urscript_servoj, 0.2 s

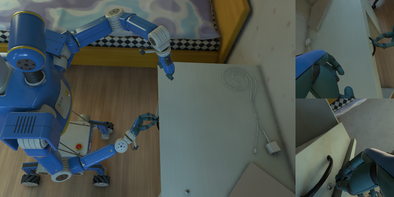R joints 1 11 -21 102 -52 23 -34, 578 -30 80, 93 8 37, -11 99 5, 0, tips 15 39 124, 25 50 125, 6 53 125. L joints 90 52 -55 86 87 -92 -4, 609 127 295, -2 37 -93, -60 74 31, 19, tips 17 -23 106, 17 -71 107, 6 -44 74. Torso joints 340. Base. Camera 469 -598 1231, 5 52 -85, 100 -1 6
servoj([0.0224, 0.1844, -0.3691, 1.7864, -0.9043, 0.3934, -0.5852]) # right
rq_move(255) # right
set_thumb([0.015, 0.039, 0.124]) # right
set_index([0.025, 0.050, 0.125]) # right
set_middle([0.006, 0.053, 0.125]) # right
servoj([1.5646, 0.9064, -0.9528, 1.5000, 1.5150, -1.6079, -0.0649]) # left
rq_move(204) # left
set_thumb([0.017, -0.023, 0.106]) # left
set_index([0.017, -0.071, 0.107]) # left
set_middle([0.006, -0.044, 0.074]) # left
set_torso([0.340])
set_base([0.000, 0.000, 0.0000])

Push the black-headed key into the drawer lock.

servoj([0.0278, 0.1847, -0.3691, 1.7829, -0.9043, 0.3905, -0.5833]) # right
rq_move(254) # right
set_thumb([0.018, 0.058, 0.117]) # right
set_index([0.021, 0.040, 0.121]) # right
set_middle([0.005, 0.044, 0.121]) # right
set_index([0.017, -0.071, 0.108]) # left
set_base([0.000, 0.000, -0.0001])
